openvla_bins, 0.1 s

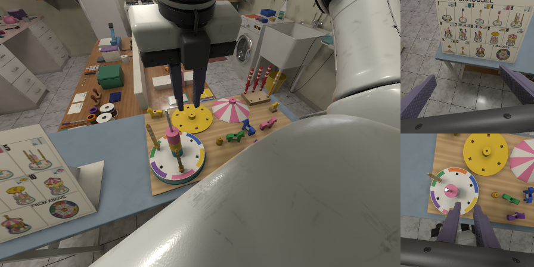R -28 -71 304, -7 43 90, 95 -25 20, 26. L -433 247 -9, -39 7 92, 80 -47 37, 128. Base. Head -37 52. Camera 497, 0 -62 -78

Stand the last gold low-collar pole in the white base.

141 112 138 127 127 128 58 128 128 128 128 128 128 255 128 128 128 128 128
